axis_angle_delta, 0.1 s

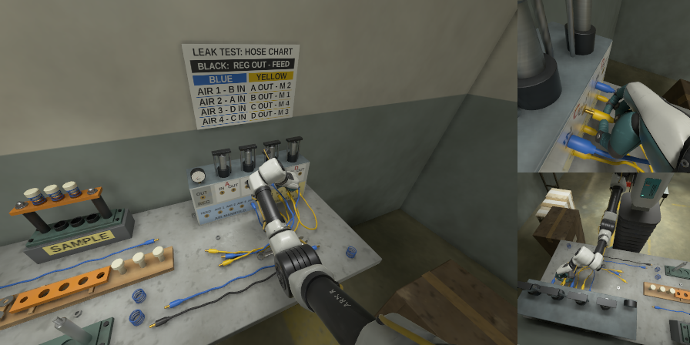R 654 -388 975, 43 0 -90, -1 -100 0, 1, tips 17 38 106, 18 62 108, 6 45 63, -10 43 56, -22 42 51. Base. Head -22 33. Camera 82 -37 1500, 77 -31 -56, -38 -93 1

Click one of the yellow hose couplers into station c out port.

position: 0.5 0.2 0.7; rotation: 0.02 -0.50 -0.87 2.7; gripper: 0.0; thumb: 0.4 2.4 -1.8; index: 0.6 -2.5 -1.8; middle: 0.0 -0.1 0.0; ring: 0.0 0.0 0.0; little: 0.0 0.0 0.0
base: 0.0 0.0 0.0
